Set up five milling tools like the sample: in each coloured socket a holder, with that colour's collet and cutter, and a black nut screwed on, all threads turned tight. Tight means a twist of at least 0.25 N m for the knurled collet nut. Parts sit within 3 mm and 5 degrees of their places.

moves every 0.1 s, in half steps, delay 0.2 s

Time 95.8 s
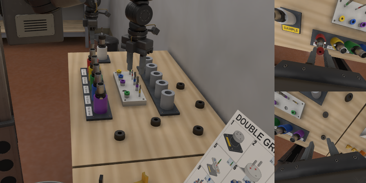C527 R503615519500600500580500440043e526512474 L446633641500600500522500402024e420532686

L501538502
L501542502
L503532501
L502520499e496526501
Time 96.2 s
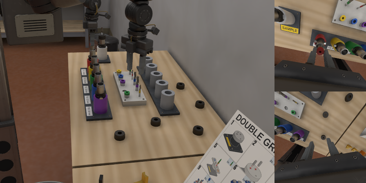C527 R503615519500600500580500440043e526512474 L446639641500600500522500402024e421537686

L500510500500500500511e494522500
Le493514503
hold
hold
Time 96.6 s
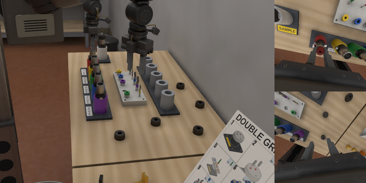C527 R503615519500600500580500440043e527512474 L447641641500600500522500402024e420541686

hold
hold
hold
L499478498500500500504
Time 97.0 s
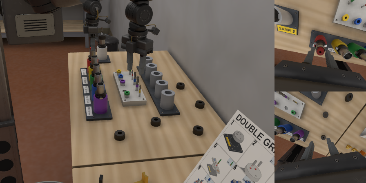C527 R503615519500600500580500440043e527512474 L447642641500600500522500402035e420541686

L506460498500500500507
L532464488
L562484477500500500507
L589508469
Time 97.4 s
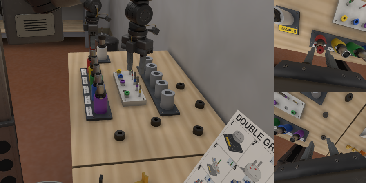C527 R503615519500600500580500440043e527512474 L448637641500600500522500402043e421537686

L602526466
L602544466
L597556468e579538442
L581570471e567546445
